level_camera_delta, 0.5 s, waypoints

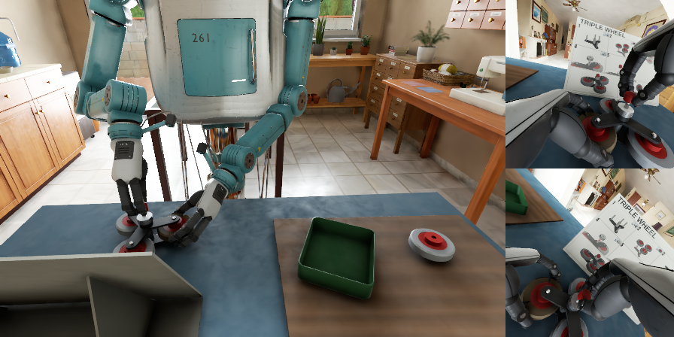R -235 336 457, 1 100 0, 11 0 -99, 12, tips 16 34 124, 24 62 125, 6 59 125. L -175 409 475, -80 57 -21, -25 0 97, 73, tips 16 1 126, 24 -87 125, 7 -88 125. Base. Camera 437, 0 48 88, 100 1 0

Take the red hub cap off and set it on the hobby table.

R463486484500490500488t500509498i499494498m500496499 L500500500500500500485t501473500i499515499m500514498
